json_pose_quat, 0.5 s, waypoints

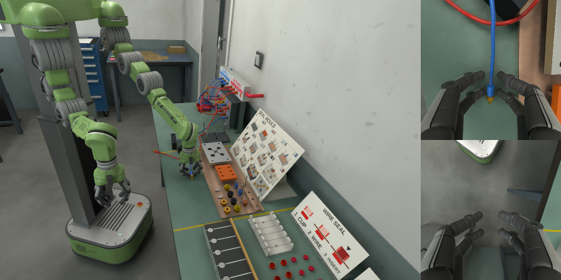R 405 -422 122, 0 0 -100, 82 57 0, 27, tips 18 -21 147, 18 21 146, -18 22 146, -18 -21 146. L 574 -74 20, 1 21 -98, 90 42 10, 19, tips 18 18 147, 18 -18 147, -18 -17 146, -18 18 147. Base. Camera 837 -938 756, -17 83 -52, 97 24 6
{"right": {"position": [0.405, -0.422, 0.122], "rotation": [0.001, -0.464, -0.886, -0.001], "gripper": 0.027, "thumb": [0.018, -0.021, 0.147], "index": [0.018, 0.021, 0.146], "middle": [-0.018, 0.022, 0.146], "ring": [-0.018, -0.021, 0.146]}, "left": {"position": [0.574, -0.074, 0.020], "rotation": [0.055, -0.531, -0.840, -0.093], "gripper": 0.019, "thumb": [0.018, 0.018, 0.147], "index": [0.018, -0.018, 0.147], "middle": [-0.018, -0.017, 0.146], "ring": [-0.018, 0.018, 0.147]}, "base": [0.000, 0.000, 0.000]}

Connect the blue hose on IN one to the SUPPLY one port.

{"right": {"position": [0.406, -0.422, 0.122], "gripper": 0.026, "thumb": [0.018, -0.022, 0.147], "index": [0.018, 0.022, 0.146], "middle": [-0.018, 0.022, 0.147], "ring": [-0.018, -0.022, 0.147]}, "left": {"gripper": 0.000, "thumb": [0.018, 0.007, 0.147], "index": [0.018, -0.007, 0.147], "middle": [-0.018, -0.012, 0.147], "ring": [-0.018, 0.013, 0.147]}}
